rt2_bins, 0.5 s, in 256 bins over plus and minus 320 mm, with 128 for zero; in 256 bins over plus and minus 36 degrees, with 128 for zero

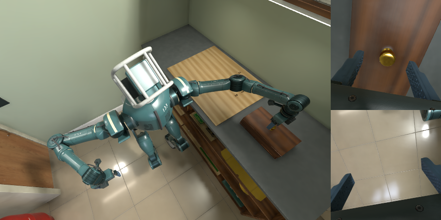R 230 -405 33, -1 -1 -100, 0 100 -1, 110. L 479 551 135, 2 1 -100, 1 100 1, 70. Base. Camera 517 -95 947, -48 19 -86, 51 86 -10

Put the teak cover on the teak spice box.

0 128 128 128 128 128 128 0 101 107 149 128 128 128 71 128 128 128
